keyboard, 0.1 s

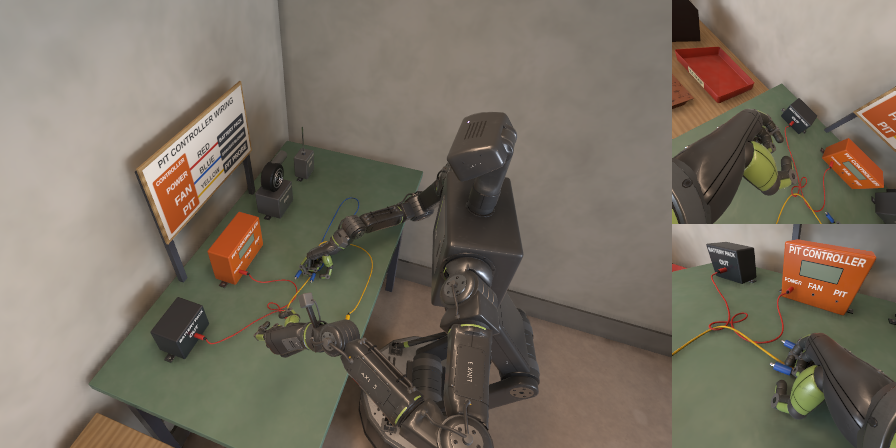R -61 1145 895, -12 86 -50, -98 -2 20, 13, tips 17 28 106, 17 67 107, 6 44 74, -10 40 66, -22 39 60. L -142 883 569, -32 48 82, 84 -26 47, 12, tips 17 -28 106, 17 -66 108, 6 -44 74, -10 -40 66, -22 -39 59. Base. Camera 1963, 1 70 71, 100 -1 0

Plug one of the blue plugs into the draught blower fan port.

R> a1 w1 z7 thumb -1 0 0 index -1 1 0
